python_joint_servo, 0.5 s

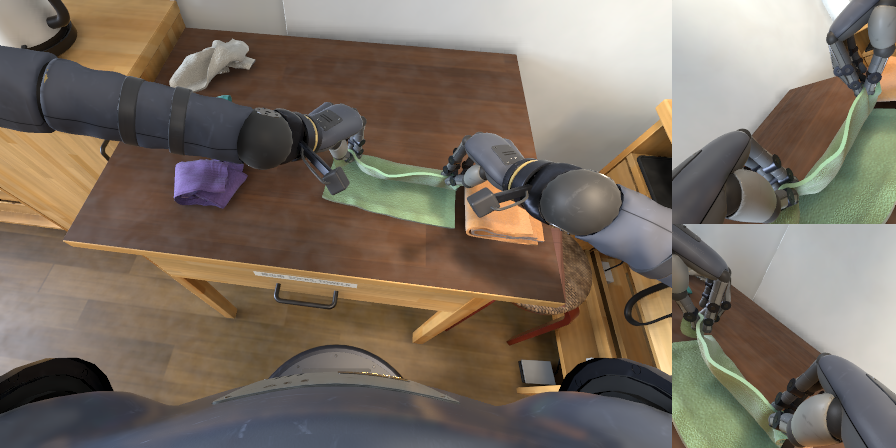R joints 17 67 -38 137 20 -52 62, 456 -200 885, 27 21 -94, 94 17 31, 0, tips 17 40 125, 22 51 126, 6 47 125, -12 47 122, -27 49 109. L joints 91 31 -114 116 20 -41 82, 504 -29 885, 23 -21 -95, -70 65 -31, 0, tips 16 -40 125, 23 -52 126, 4 -50 124, -12 -47 122, -27 -49 109. Torso joints 656. Base. Head 0 62. Camera 114 0 1348, 47 0 -88, 0 -100 0
right.servo_j([0.297, 1.165, -0.670, 2.392, 0.355, -0.913, 1.079])
right.gripper.move(0.000)
right.move_thumb(0.017, 0.040, 0.125)
right.move_index(0.022, 0.051, 0.126)
right.move_middle(0.006, 0.047, 0.125)
right.move_ring(-0.012, 0.047, 0.122)
right.move_little(-0.027, 0.049, 0.109)
left.servo_j([1.589, 0.534, -1.984, 2.026, 0.342, -0.715, 1.436])
left.gripper.move(0.000)
left.move_thumb(0.016, -0.040, 0.125)
left.move_index(0.023, -0.052, 0.126)
left.move_middle(0.004, -0.050, 0.124)
left.move_ring(-0.012, -0.047, 0.122)
left.move_little(-0.027, -0.049, 0.109)
torso.move(0.656)
base.move(0.000, 0.000, 0.000)
head.move(0.000, 1.082)

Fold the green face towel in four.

right.servo_j([0.006, 1.156, -0.616, 2.426, -0.070, -0.802, 1.279])
right.move_thumb(0.020, 0.076, 0.106)
right.move_index(0.018, 0.029, 0.115)
right.move_middle(0.005, 0.038, 0.120)
right.move_ring(-0.012, 0.047, 0.121)
right.move_little(-0.027, 0.050, 0.109)
left.servo_j([1.369, 0.608, -1.923, 2.091, 0.001, -0.776, 1.517])
left.move_thumb(0.020, -0.076, 0.106)
left.move_index(0.018, -0.030, 0.116)
left.move_middle(0.005, -0.042, 0.120)
left.move_ring(-0.012, -0.048, 0.122)
left.move_little(-0.027, -0.050, 0.109)
